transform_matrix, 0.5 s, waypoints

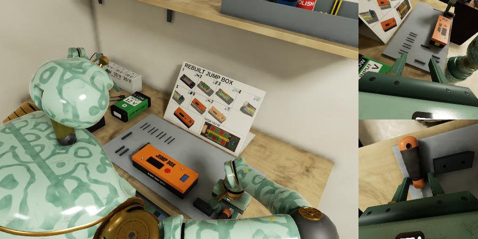R 440 -241 27, -1 0 -100, -11 99 0, 46. L 454 401 201, 25 -77 -58, -95 -30 0, 54. Base. Camera -56 -440 804, 59 52 -61, 69 -72 5
right matrix: -0.994 -0.112 -0.007 0.440 -0.112 0.994 -0.004 -0.241 0.008 -0.003 -1.000 0.027; gripper: 0.046
left matrix: 0.176 -0.953 0.247 0.454 -0.557 -0.303 -0.773 0.401 0.812 -0.001 -0.584 0.201; gripper: 0.054
base: 0.000 0.000 0.000

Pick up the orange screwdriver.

right matrix: -0.994 -0.112 -0.007 0.439 -0.112 0.994 -0.004 -0.241 0.007 -0.003 -1.000 0.027; gripper: 0.017
left matrix: 0.176 -0.953 0.247 0.453 -0.556 -0.303 -0.774 0.401 0.812 -0.001 -0.584 0.202
